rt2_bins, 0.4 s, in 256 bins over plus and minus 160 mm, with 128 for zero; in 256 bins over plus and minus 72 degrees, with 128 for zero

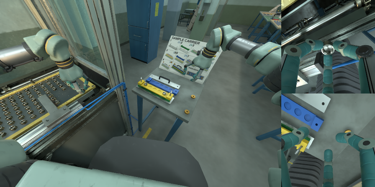R 641 -246 160, 6 13 -99, -48 -86 -14, 48, tips 0 -47 147, 21 12 146, -21 13 146. L 425 386 165, 0 2 -100, 90 -44 0, 21, tips 0 19 147, 17 -9 146, -14 -9 146. Base. Head 8 47. Camera 105 12 532, 67 9 -73, 14 -99 0

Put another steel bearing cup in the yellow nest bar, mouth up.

0 128 128 128 128 128 128 169 128 128 128 128 128 128 128 128 128 96 42 129 128 128 91 245 128 128 128 128 128 128 128 128 128 128 128 128 128 128
